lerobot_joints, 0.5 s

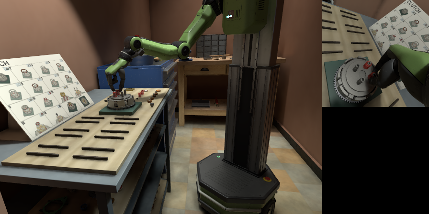R joints 42 5 64 -68 5, 702 -208 922, 0 -1 -100, 99 -12 0, 4, tips 15 33 125, 16 58 125, 7 45 62, -11 43 56. Torso joints 761. Base. Camera 1108 610 1121, -59 -74 -31, -77 64 -5
{"j1.pos": 41.5, "j2.pos": 4.6, "j3.pos": 63.6, "j4.pos": -68.4, "j5.pos": 4.9, "grip.pos": 4, "thumb_x.pos": 14.8, "thumb_y.pos": 32.7, "thumb_z.pos": 124.7, "index_x.pos": 16.1, "index_y.pos": 58.2, "index_z.pos": 124.8, "middle_x.pos": 6.8, "middle_y.pos": 45.2, "middle_z.pos": 62.5, "ring_x.pos": -10.8, "ring_y.pos": 42.7, "ring_z.pos": 55.7, "t1.pos": 761.4, "forward.pos": 0.0, "left.pos": 0.0, "turn_left.pos": 0.0}

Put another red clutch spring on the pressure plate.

{"j1.pos": 41.6, "j2.pos": 4.6, "j3.pos": 63.6, "j4.pos": -68.3, "j5.pos": 5.0, "grip.pos": 12, "thumb_x.pos": 15.0, "thumb_y.pos": 26.9, "thumb_z.pos": 124.6, "index_x.pos": 15.5, "index_y.pos": 63.9, "index_z.pos": 125.0, "middle_x.pos": 6.8, "middle_y.pos": 45.2, "middle_z.pos": 63.4, "ring_x.pos": -10.3, "ring_y.pos": 42.3, "ring_z.pos": 56.0, "t1.pos": 761.4, "forward.pos": 0.0, "left.pos": 0.0, "turn_left.pos": 0.0}
